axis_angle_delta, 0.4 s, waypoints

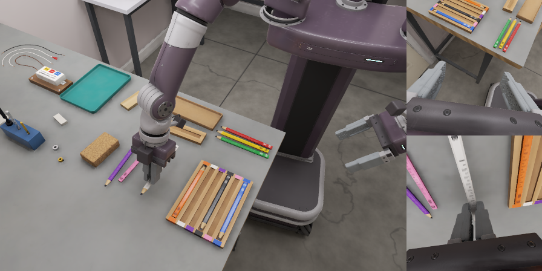R 554 -412 865, 27 -6 -96, 20 98 0, 11. L 387 40 946, 20 -70 -68, -98 -20 -8, 94. Camera 899 -180 1522, -61 -17 -78, -29 96 1

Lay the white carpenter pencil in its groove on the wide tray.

right position: 1.7 9.5 -0.4; rotation: -0.01 0.25 0.97 1.1; gripper: 0.0
left position: 0.0 0.0 0.0; rotation: -0.37 -0.91 0.19 0.1
